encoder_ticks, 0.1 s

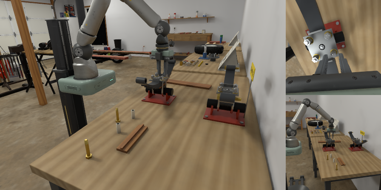R joints -17 26 -12 107 8 48 103, 525 58 972, 0 0 -100, 98 -22 0, 28. Torso joints 533. Base. Camera 829 -833 1216, -40 84 -37, 91 42 -3
1859,2341,1908,3267,2133,2591,3218,28,533,0,0,2048

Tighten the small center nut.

1869,2330,1928,3272,2119,2595,3142,28,533,0,0,2048
